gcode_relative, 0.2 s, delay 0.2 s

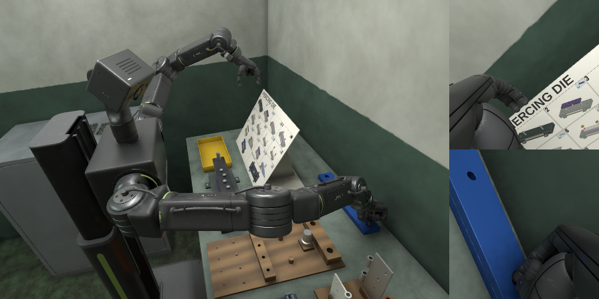R 727 -211 15, 9 -24 -97, 94 34 0, 0, tips 18 37 68, 14 40 105, 5 37 63, -8 33 55, -19 33 50. L 500 328 334, 0 0 -100, -100 0 0, 65, tips 13 0 104, 20 -78 105, 5 -78 105, -8 -34 56, -18 -33 50. Base. Camera 238 -672 680, 11 83 -54, 98 -19 -9

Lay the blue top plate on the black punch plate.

T1 G91 G1 X-2.5 Y-8.3 Z0.0
T2 G91 G1 X0.0 Y0.3 Z-0.1 A0.0 B0.0 C0.0 S65.2
